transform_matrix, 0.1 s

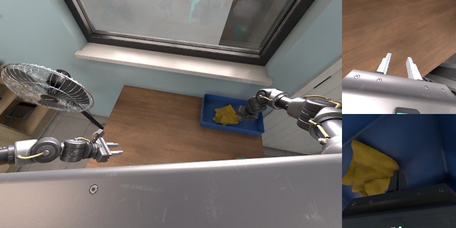R 498 -483 33, 8 -2 -100, -48 -88 -2, 2. L 311 259 146, 21 -52 -83, -80 -58 16, 41. Base. Camera 115 -4 854, 48 -3 -88, -6 -100 0
right matrix: 0.874 -0.478 0.083 0.498 -0.478 -0.878 -0.022 -0.483 0.084 -0.020 -0.996 0.033; gripper: 0.002
left matrix: 0.565 -0.798 0.209 0.311 -0.629 -0.580 -0.518 0.259 0.535 0.161 -0.829 0.146; gripper: 0.041
base: 0.000 0.000 0.000

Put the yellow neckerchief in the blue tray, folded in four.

right matrix: 0.835 -0.546 0.065 0.489 -0.546 -0.838 -0.018 -0.483 0.064 -0.020 -0.998 0.034; gripper: 0.001
left matrix: 0.565 -0.798 0.209 0.311 -0.628 -0.580 -0.518 0.259 0.535 0.161 -0.829 0.146
